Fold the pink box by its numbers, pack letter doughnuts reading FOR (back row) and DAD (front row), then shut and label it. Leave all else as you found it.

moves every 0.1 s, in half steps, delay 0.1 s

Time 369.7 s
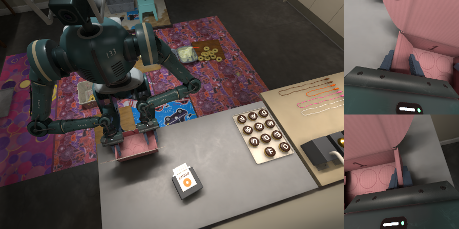C561 R419732310519574436404499471009e335681332 L467727326520574435405500470042e522685398

L509520503503502500500
L510516504
L510514504
hold
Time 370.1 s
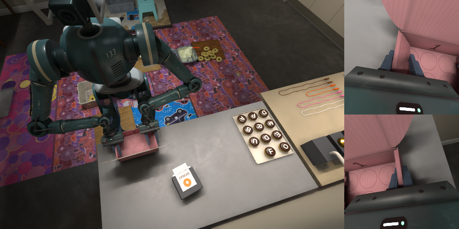C561 R420732310521574436405500469009e335681332 L468730326518574435404499472040e523684399

hold
hold
R500500500500500500500 L500500500500500500500
hold
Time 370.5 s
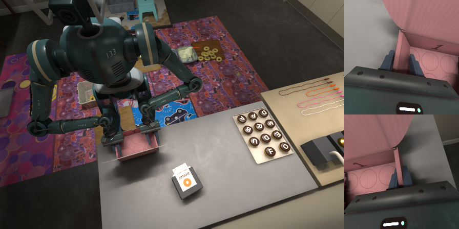C561 R420732310521574436405500469009e335681332 L468731327519574436404499471040e523684399

hold
hold
hold
R499504501500498500500 L503504497
R499508501 L506506497501498499460
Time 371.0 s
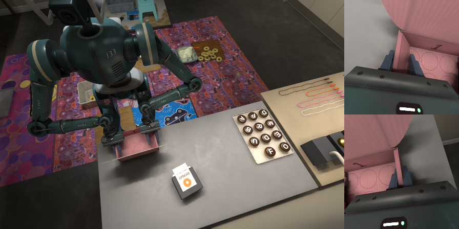C561 R420732310521574436405500469009e335681332 L468731327518574435404499472040e523684400

R497508503500496500500 L507506498
L507504501
L507502501
L507504501
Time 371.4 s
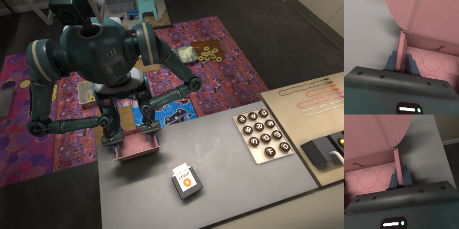C561 R420732310521574436405500468009e335681332 L470731327519574436404499471025e524684400

hold
hold
hold
hold
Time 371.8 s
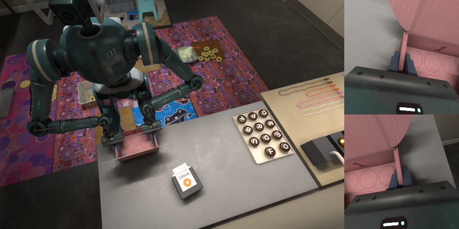C561 R420732310521574436405500469009e335681332 L471731327519574436405498470013e525683401

L494510497
L494516497
L494526497
L494536497
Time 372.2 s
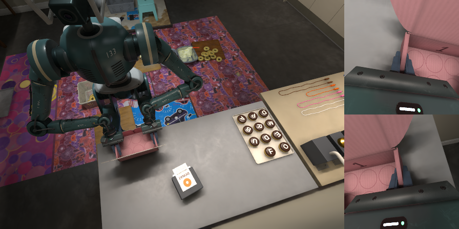C561 R420732310521574436405500469009e334681332 L471731327520574436405500470009e524683400

L494542497
L493544499503504500500
L493544499
hold
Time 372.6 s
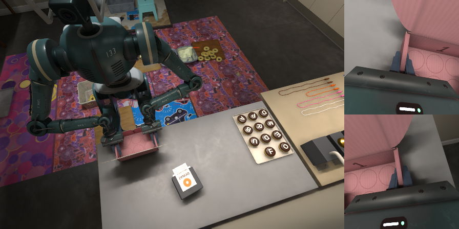C561 R420732310521574436405500469009e335681332 L471732327521573435405500469010e524684401

hold
L497522500503502500517
L499504501504502501500
L496484507506502503500
L495464511509500503500e508488488
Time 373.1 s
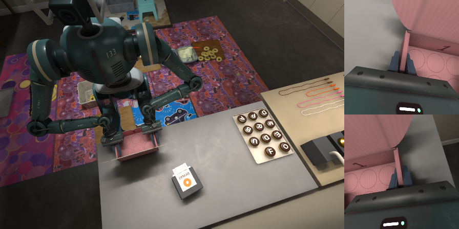C561 R420732310521574436405500469009e334681332 L471732327520576438405500470020e524684401

L491446521516498504500e508486480
L489436529521496507500
R501496501 L488430533523496508500
R501484499 L494430533526496508540
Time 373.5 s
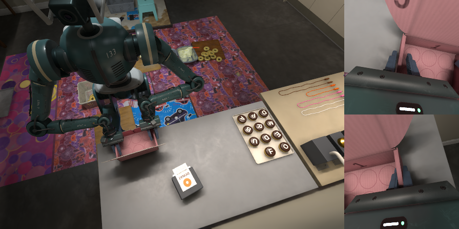C561 R420732311522574436405500468009e334681332 L469722332518582446405500469026e526681398

R504478487500502500500 L523436533533498509500
R504484479500504500500 L557444535538500512500
R504494484500504500500 L580454535534500511500
L587462531527498509500
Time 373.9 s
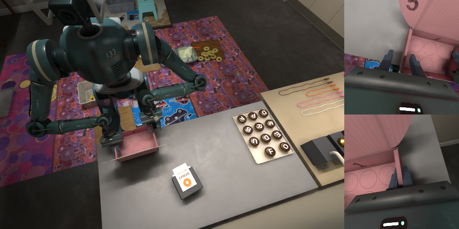C561 R421729308521574436405500469009e335680331 L474708339512593467405501468050e530676395

R500500500 L591474523
L594486515
L582494509
L562496507
